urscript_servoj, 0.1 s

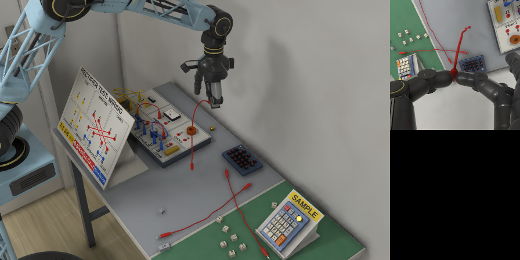R joints 44 28 30 96 -21 63 -68, 667 -270 372, -6 -7 -100, 48 87 -9, 3, tips 0 -16 158, 30 90 178, 0 11 161, -30 90 178. Torso joints 581. Base. Camera -204 -1207 1358, 49 58 -65, 76 -64 1
servoj([0.7680, 0.4967, 0.5226, 1.6725, -0.3687, 1.0948, -1.1840])
rq_move(249)
set_thumb([0.000, -0.016, 0.158])
set_index([0.030, 0.090, 0.178])
set_middle([0.000, 0.011, 0.161])
set_ring([-0.030, 0.090, 0.178])
set_torso([0.581])
set_base([0.000, 0.000, 0.0000])

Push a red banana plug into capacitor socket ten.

servoj([0.7679, 0.4967, 0.5224, 1.6722, -0.3684, 1.0956, -1.1836])
rq_move(255)
set_thumb([0.000, -0.007, 0.152])
set_index([0.030, 0.093, 0.177])
set_middle([0.000, -0.002, 0.154])
set_ring([-0.030, 0.093, 0.177])
set_base([0.000, 0.000, 0.0001])
